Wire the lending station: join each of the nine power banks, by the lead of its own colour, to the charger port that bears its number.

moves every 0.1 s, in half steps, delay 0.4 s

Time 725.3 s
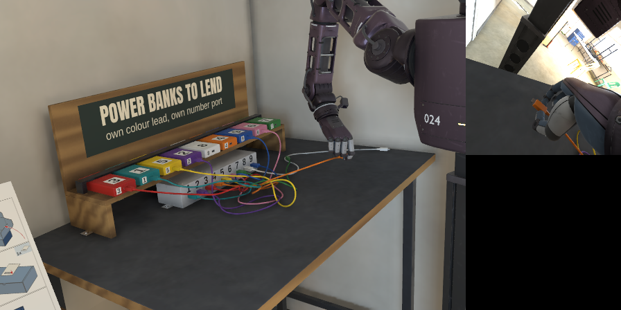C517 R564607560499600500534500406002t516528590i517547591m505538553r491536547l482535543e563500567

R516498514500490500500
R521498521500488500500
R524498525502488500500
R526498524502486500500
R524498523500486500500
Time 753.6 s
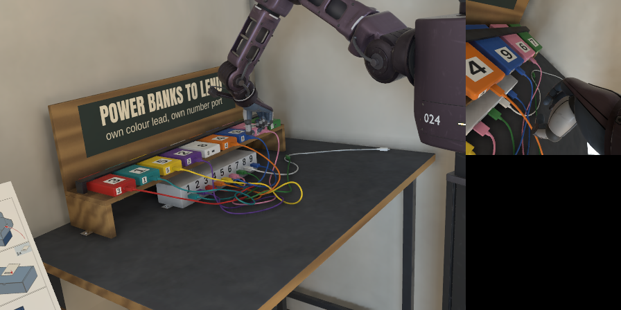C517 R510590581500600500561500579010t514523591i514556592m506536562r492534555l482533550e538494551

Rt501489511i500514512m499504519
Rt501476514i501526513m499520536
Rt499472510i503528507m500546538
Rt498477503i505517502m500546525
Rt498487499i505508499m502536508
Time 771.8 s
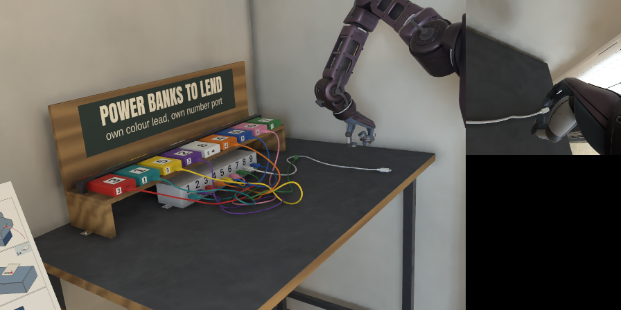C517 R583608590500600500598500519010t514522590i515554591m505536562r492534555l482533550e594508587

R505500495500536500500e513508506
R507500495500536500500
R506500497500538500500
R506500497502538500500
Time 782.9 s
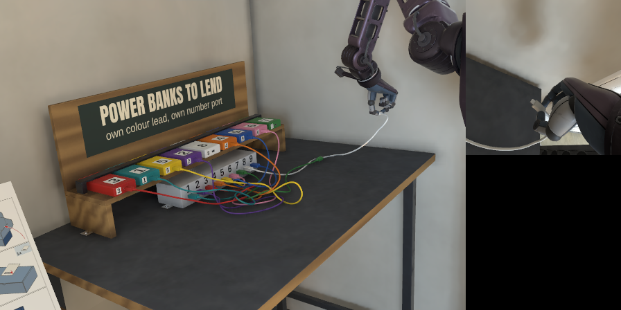C517 R598588597500600500587500549003t515528590i515548592m505538552r491535548l482535543e600483572

B538494568
B537494567
B534494562
B528495552
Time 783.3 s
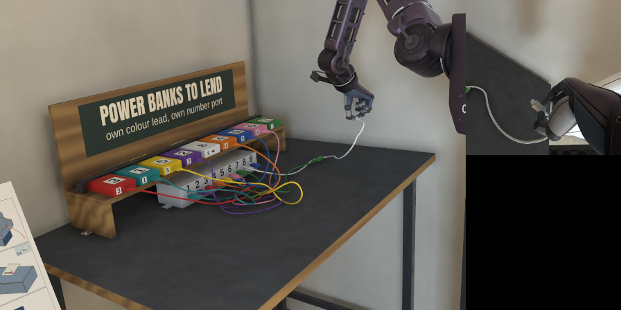C517 R571588585500600500579500561003t515528590i515548592m505538552r491535548l482535543e575483559

B521496539
B512497523
hold
hold
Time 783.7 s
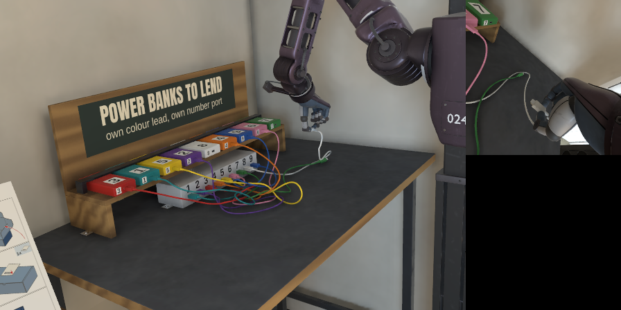C517 R540588563500600500566500575003t515528590i515548592m505538552r491535548l482535543e550483539

hold
hold
hold
hold
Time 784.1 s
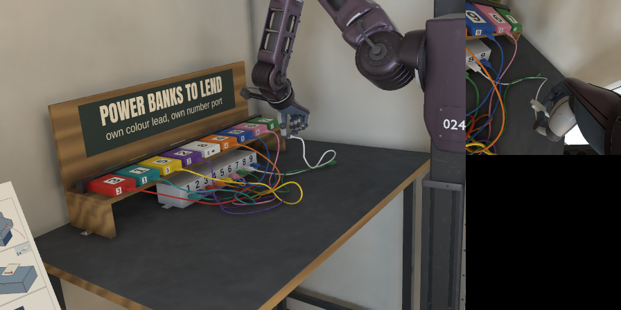C517 R531588555500600500561499579003t515528590i515548592m505538552r491535548l482535543e545483535

hold
hold
hold
hold
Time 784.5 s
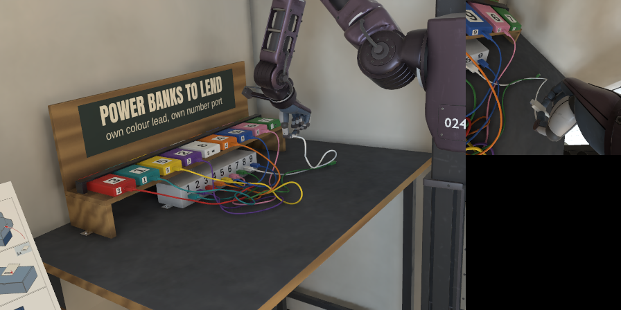C517 R532588556500600500561500579003t515528590i515548592m505538552r491535548l482535543e545483535

Rt501509496i502489493r500501499
hold
R498500498
R484500500
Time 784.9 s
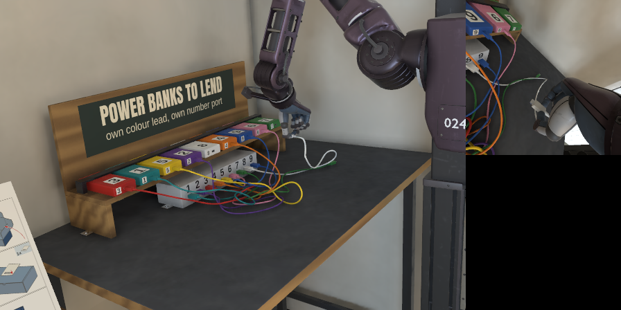C517 R532588556500600500561500579003t515528590i515548592m505538552r491535548l482535543e545483535

R466502501
R442506505
R420510508
R407512512
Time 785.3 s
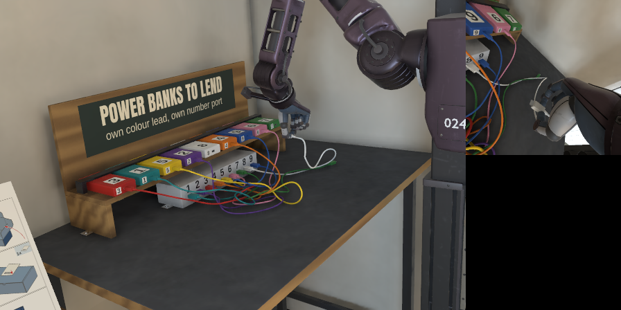C517 R530588556500600500561500579002t514528591i519547592m505538552r491536547l482535543e544484535

R405516513t503510496
R417530515
R436540518
R460538516
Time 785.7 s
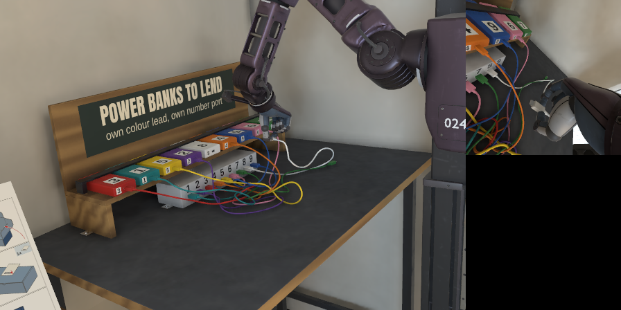C517 R515590559501600500561500579002t514528591i519547592m505538552r491536547l482535543e536490536

R481528509
R494512503
hold
hold
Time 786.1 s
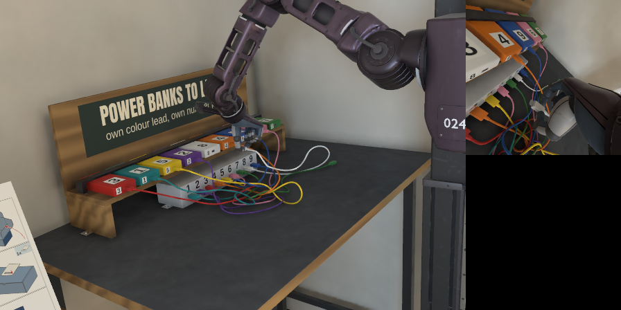C517 R500598563501600500561500579002t515528591i519547592m505538552r491536547l482535543e527500537

hold
hold
hold
R502498500
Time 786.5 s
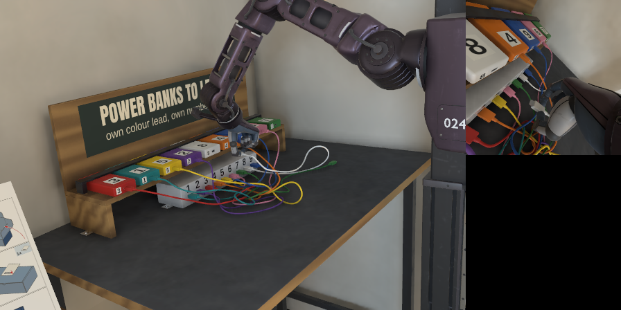C517 R500600564500600500561500579002t515527591i519547592m505538552r491536547l482535543e526502537

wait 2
R500500498500502500500t504510496i499490493
R492500503504506501500
R483502511506510501500
R471506523512514500500t501510495i502492495
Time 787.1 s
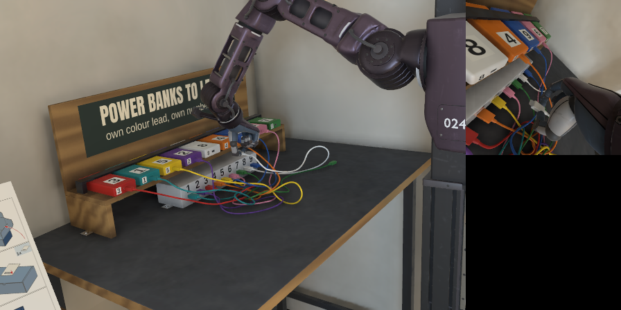C517 R500599564500600500561500579002t515527591i519547592m505538552r491536547l482535543e526502537

R460508532514518502500
R458508533512516502500
R464506528508510501500
R473502520i501490494
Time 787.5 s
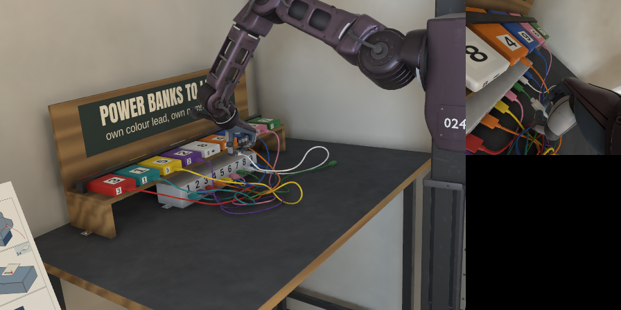C517 R496600567500600505567497575002t518527591i515547591m505538552r491536547l482535543e523506536

R482500513
hold
R498498500
hold
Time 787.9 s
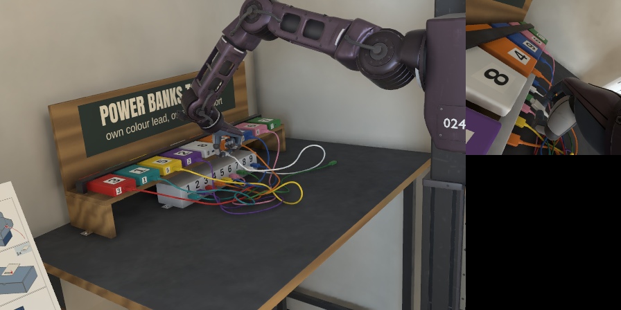C517 R488602574500599511573492568002t517528590i516547591m505538552r491536547l482535543e518513535

hold
hold
hold
R502498498500502500500t500509496i502491494
R502498498500500500500t500512494i503488492
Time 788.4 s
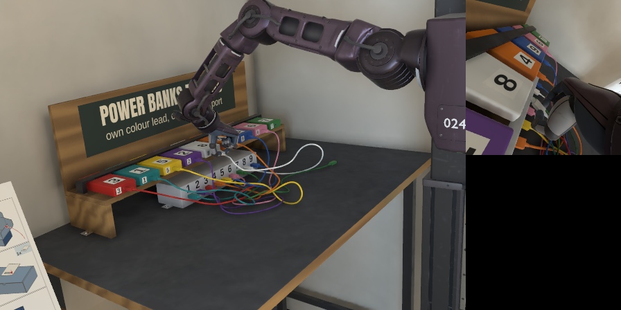C517 R487602575500599511572493569002t518528590i516547591m505538552r491536547l482535543e517515535

R502500498500494500500t500513494e505502505
R502500498500488500500t500514493i503487491
R500500498500480500500
R500500498502476498500
R502498498502476500500
R502498498500478500500
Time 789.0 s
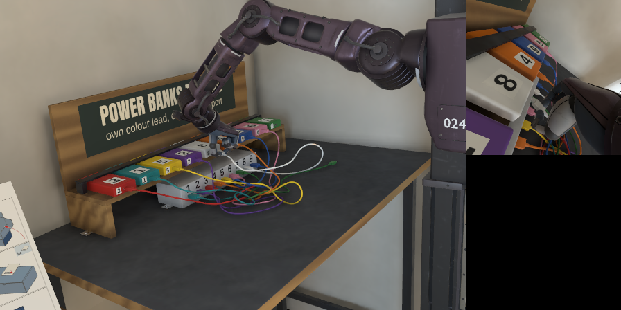C517 R487602575500599511571493570002t517528590i515547591m505538552r491536547l482535543e518514536

R502498500500484500500
R500500498500492500500
R500500498
hold
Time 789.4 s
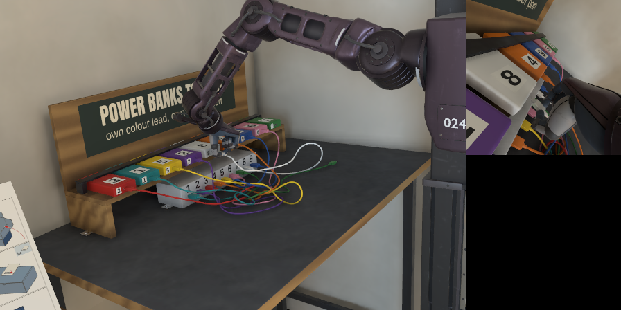C517 R487602575498599511558492581002t517528590i515547591m505538552r491536547l482535543e519511536

hold
hold
hold
R498498500
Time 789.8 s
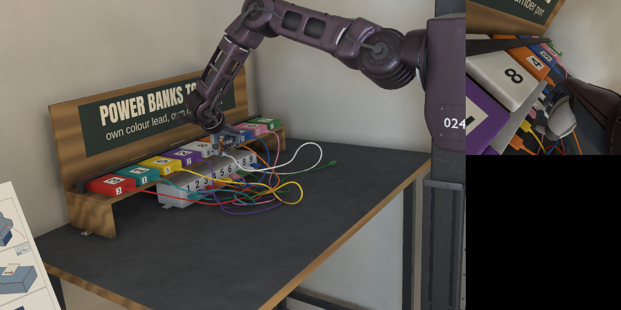C517 R487602575498599511553492584002t517528590i515547591m505538552r491536547l482535543e519511536

R495498505
R493498505
R493498505t499513494i503486491
R494498503
R498498500
hold
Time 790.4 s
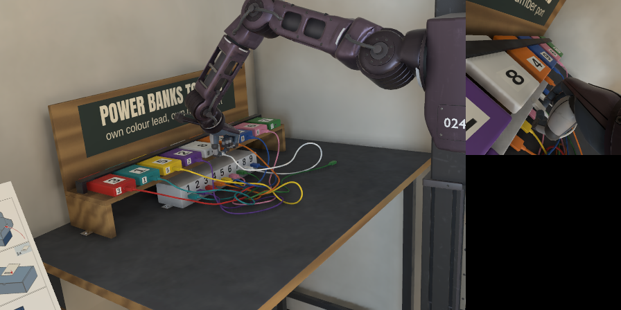C517 R486602576498599511553492584002t517528590i515547591m505538552r491536547l482535543e519512536

hold
hold
hold
hold
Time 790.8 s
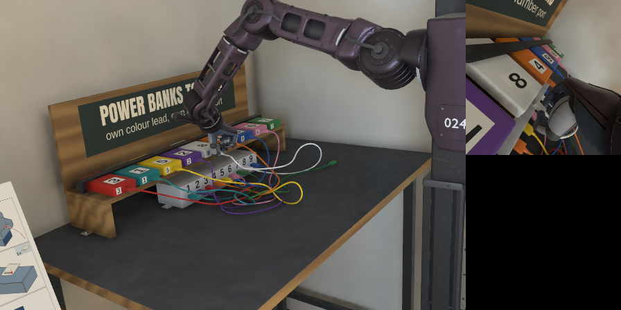C517 R485602577498599511553492584002t515528590i516547592m505538552r491536547l482535543e519512536

hold
hold
R500498498510500511500t501515492i503484488
R498498498519500521500t502517492i504483487
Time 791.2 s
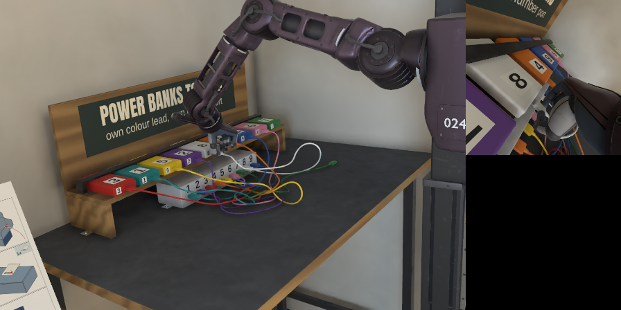C517 R485602577498599511553492584002t515529590i516547592m505538552r491536547l482535543e519512536

R494498499518498524500t502517491i504482486
R490498500513498518500
R488496502508500511500
R488494504
hold
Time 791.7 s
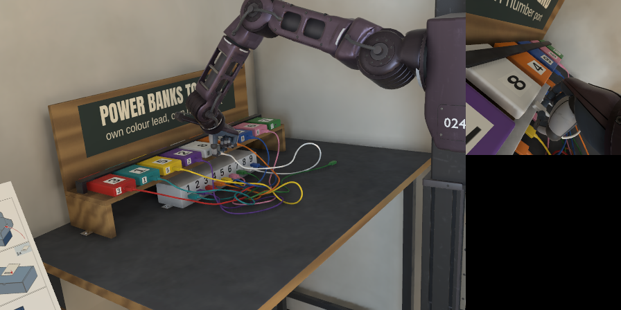C517 R485602577489597519554490583001t514529590i516548592m505538552r491536547l482535543e519510535

hold
hold
hold
hold
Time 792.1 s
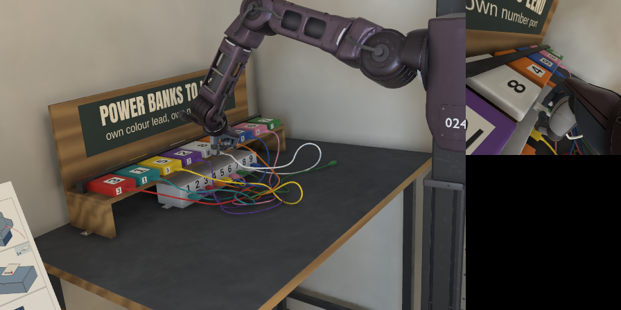C517 R484601578482596524555490583001t512529590i515548592m505538552r491536547l482535543e518510534

hold
hold
hold
R494498499t506516492
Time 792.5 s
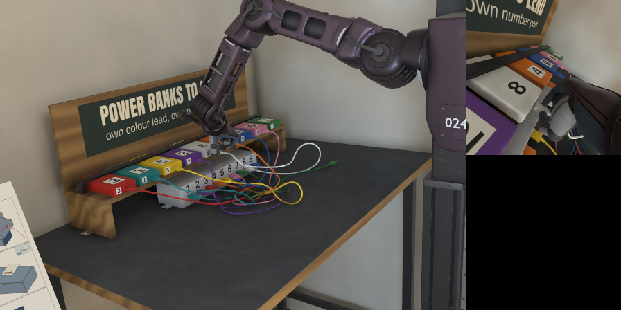C517 R483601578482596524555490583001t512529590i515548592m505538552r491536547l482535543e518510534

Rt506520489i505479483
R494498499t507520488i506479482
R492498499t507521488
R494498501
R494498503
R492500503
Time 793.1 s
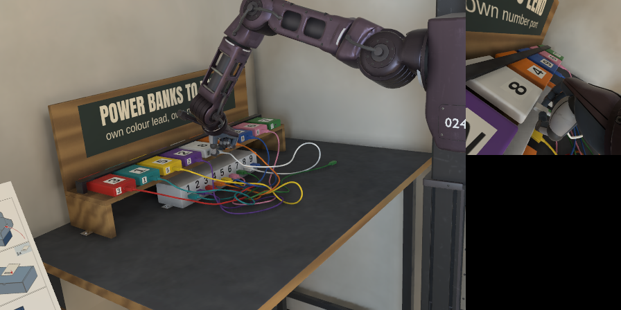C517 R483601578482596524555490583001t512529590i515548592m505538552r491536547l482535543e518510534

hold
R492498501
hold
hold
R492498503t507523486i506477480
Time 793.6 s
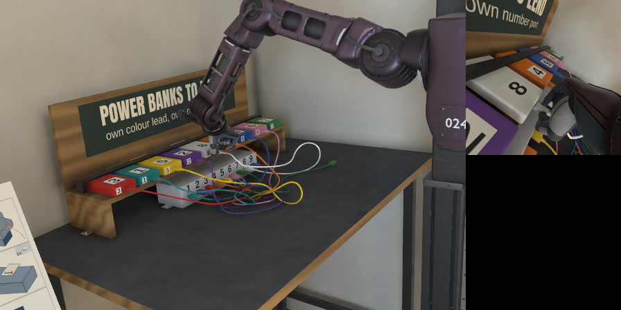C517 R483601578482596524555489583001t512529590i515548592m505538552r491536547l482535543e518510534

R490498503t508523485i507477479
hold
hold
R490498503
hold
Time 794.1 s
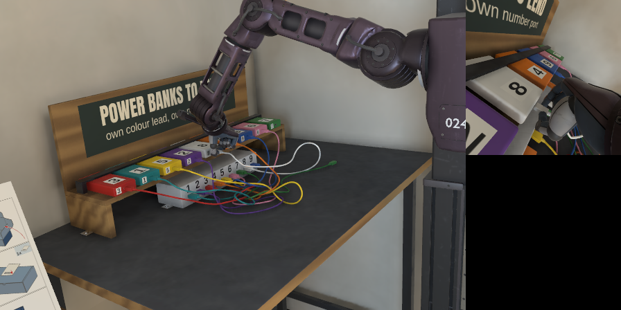C517 R483601578482596524555489583001t512529590i515548592m505538552r491536547l482535543e518510534

hold
Rt504513494i503486491
R492498503t500499500i500499500
Rt500498500i500502500
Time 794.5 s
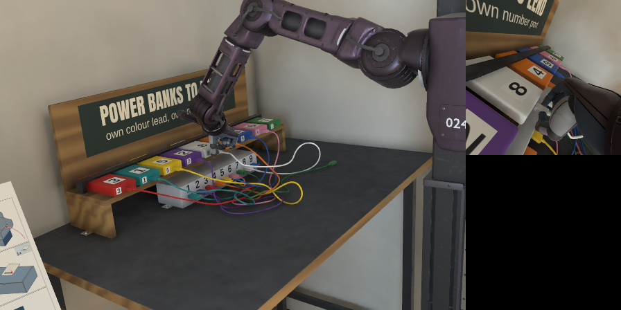C517 R483601578483596524555489583001t512529590i515548592m505538552r491536547l482535543e518511534

Rt500496500i499504500
Rt501494500i499508499m500499502r500500501l500500501
Rt502494500i499508499m500499506r500497503l500499503
Rt502498500i499505499m500498506r500498505
Rt502501500i500501500m500499506r500499503l500499505
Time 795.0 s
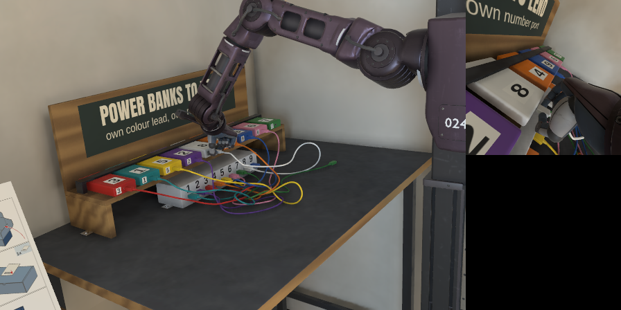C517 R482601579482596524555490583005t511526590i515550592m505538552r491536547l482535543e518511534

R502500498m500500505r500500502
Rr500500502l501499503
R505498495
R507498493r500500502
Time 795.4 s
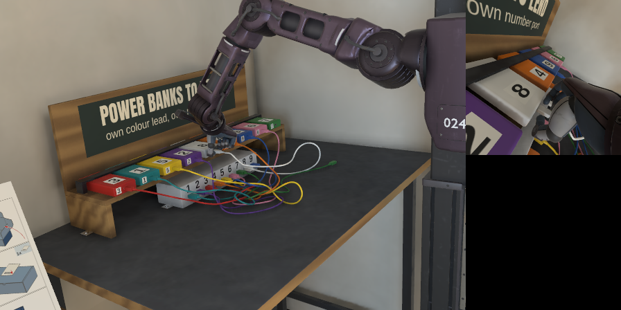C517 R482601579482596524555490583012t513522590i514557591m505536559r492534551l482534546e518510534

R505496493r500500502l500500501
R503492495
R505490495r500500502
R507490495498502498500
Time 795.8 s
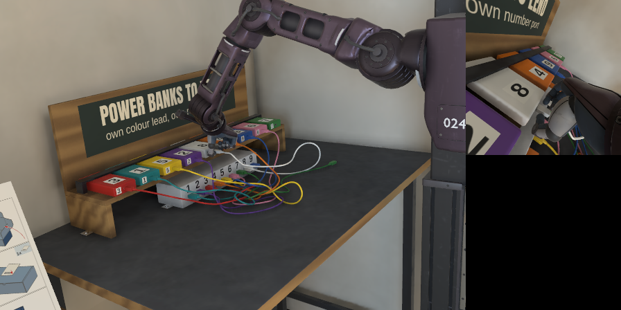C517 R483601579482596523555490583010t514523590i514556592m505537562r492534553l482533549e518510534

R509490491493504497500
R514488486489506496500
R517488481485508494500
R519486479483510495500e520490513
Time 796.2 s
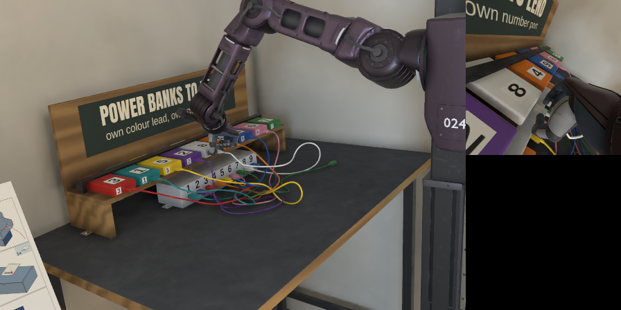C517 R484600578483596523555490583010t514523590i514556592m505537562r492534555l482533550e519508534

R517488481485508496500
R514490488489506496500
R509494493493504497500
hold
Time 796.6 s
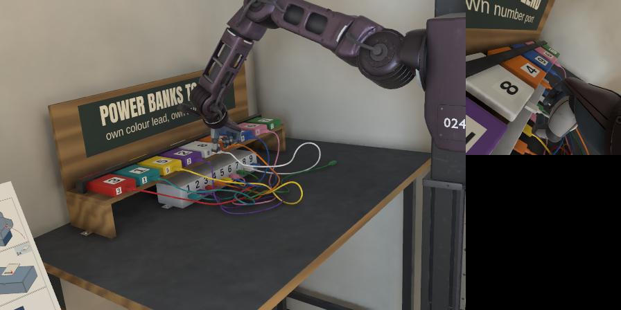C517 R487597575487598514559496581010t514523590i514556592m505537562r492534556l482533550e522506536

R501498496
hold
hold
R509492491498500498500
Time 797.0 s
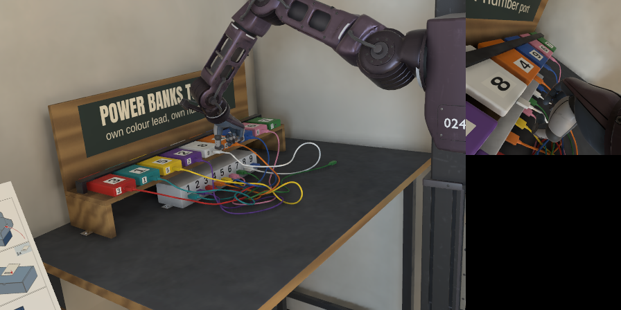C517 R489596573489599509562500579010t514523590i514556592m505537562r492534556l482533550e524504537

R520486483495500493500
R534478472492500489500
R542472467490500487500
R536476470490500489500
R523482478493500491500
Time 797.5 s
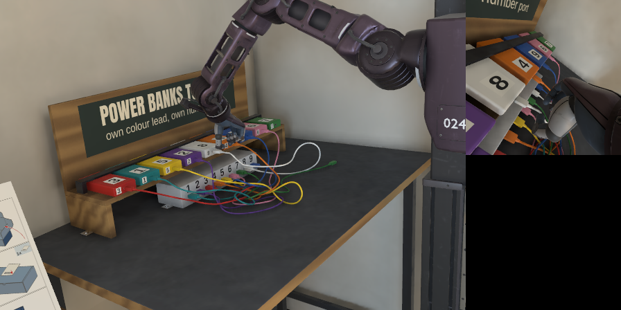C517 R491595571491599507562500579010t514523590i514556592m505537562r492534556l482533550e525503537

R510492488
R503498495
hold
R502498498
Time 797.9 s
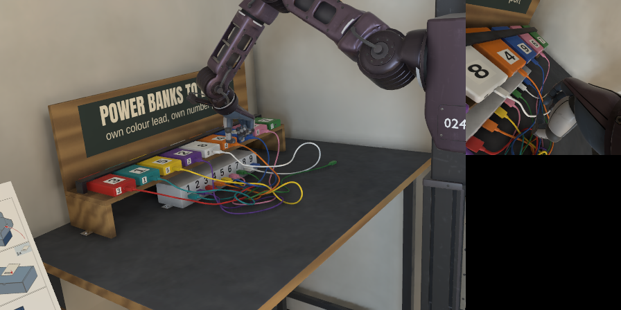C517 R498590566499600501562500579010t514523590i514556592m505537562r492534556l482533550e529497537

B499500499
B495498491
B488494476
R502500502 B479490460
B471488447
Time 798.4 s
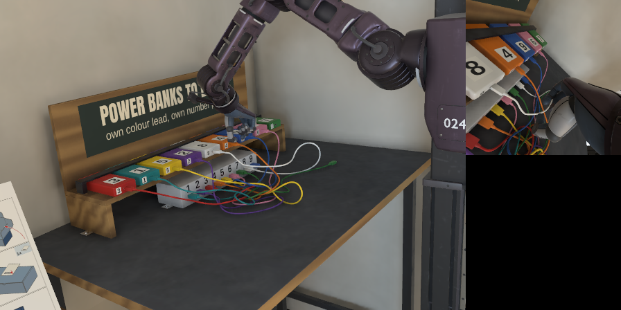C517 R498590565500600500562500579010t514523590i514556592m505537562r492534556l482533550e530497537

B465486437
B463485433
B464485433
B467487437
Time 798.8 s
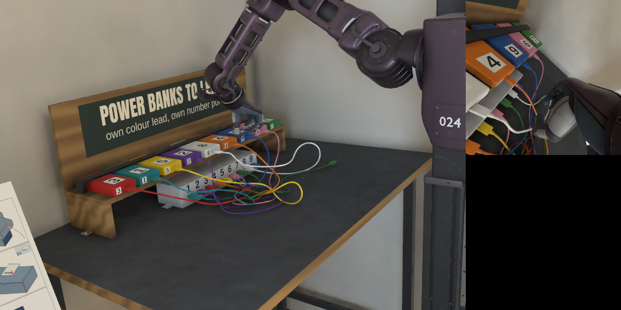C517 R508590581500600500568500573010t514523590i514556592m505537562r492534556l482533550e539497554

B471488446
B478491459
B487494476
B495498491
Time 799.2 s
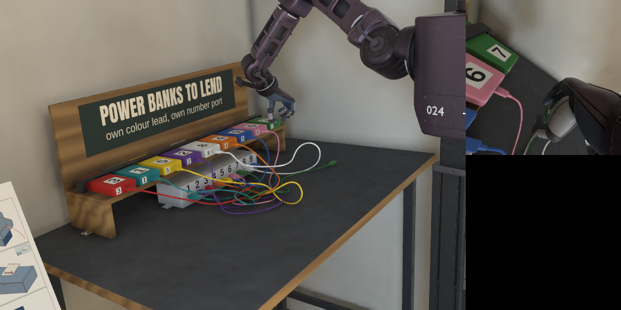C517 R537590618500600500581500558010t514523590i514556592m505537562r492534556l482533550e561497584

hold
hold
hold
hold
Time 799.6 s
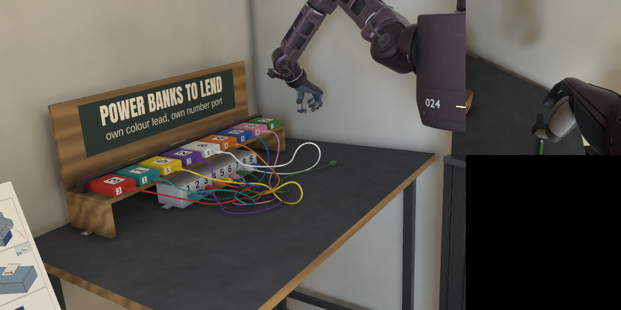C517 R555590634499600500587501549010t514523590i514556592m505537562r492534556l482533550e572497595

hold
hold
hold
R501498492500506500500
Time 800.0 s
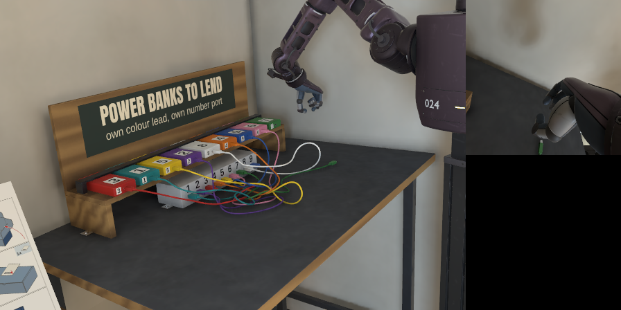C517 R554590633500600500587500549010t514523590i514556592m505537562r492534556l482533550e572497595

R502500488500514500500
R505500479500522500500
R506500473500530500500
R507500469500536500500e483500495
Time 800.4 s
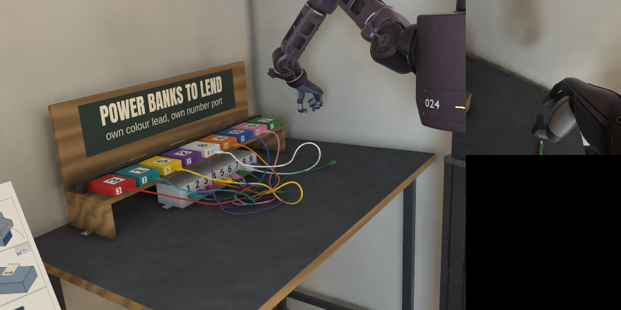C517 R554590633500600500587500549010t514523590i514556592m505537562r492534556l482533550e572497595

R509500468500538500500e478498491
R509500466500538500500e481498493
R507500467500538500500e478498491
R509500466500538498500e483500495
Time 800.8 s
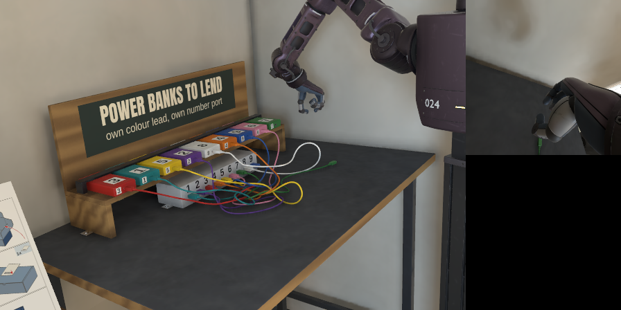C517 R555590629500600500595500532010t514523590i514556592m505537562r492534556l482533550e570497594

R509502468500536500500
R509502468500536500500
R509500468498538500500
R509500466498538500500
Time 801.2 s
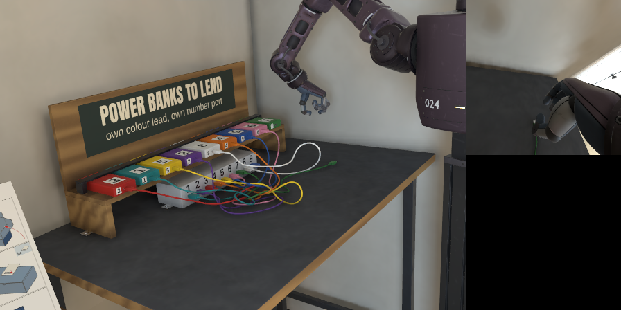C517 R557590622500600501600500504010t514523590i514556592m505537562r492534556l482533550e567496592

R507500467500538500500
R507500469500538500500
R509500468500538500500
R509500468500538500500
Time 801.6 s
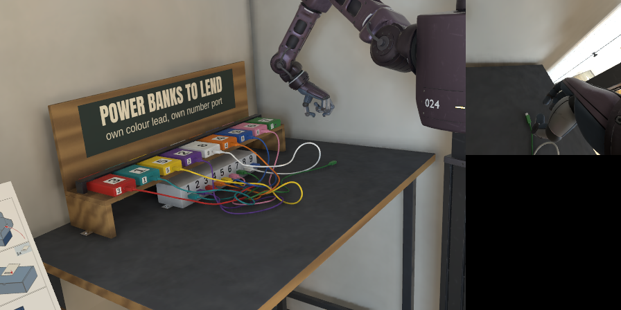C517 R559591616500600500597500477010t514523590i514556592m505537562r492534556l482533550e568495592

R509504466500538500500
R507526469500536500500
R506550473498532500500
R503574483498520500500
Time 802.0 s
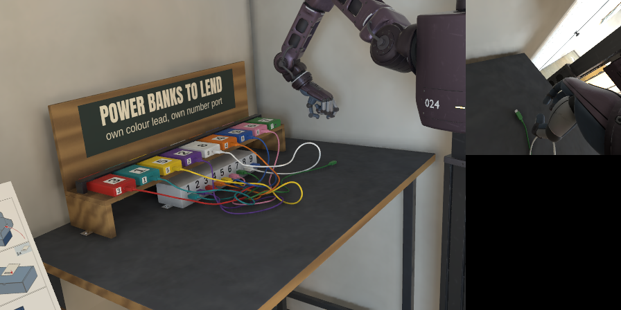C517 R561591610500600500587500451010t514523590i514556592m505537562r492534556l482533550e569495592

R503584491
R501570496
R499546496
R500520498502500500500
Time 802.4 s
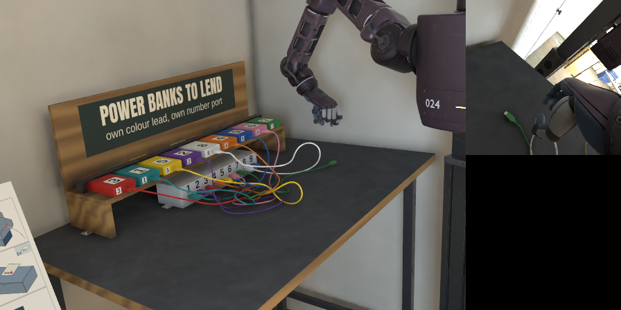C517 R562599604500600500572500430010t514523590i514556592m505537562r492534556l482533550e568501595

hold
hold
hold
R504514501
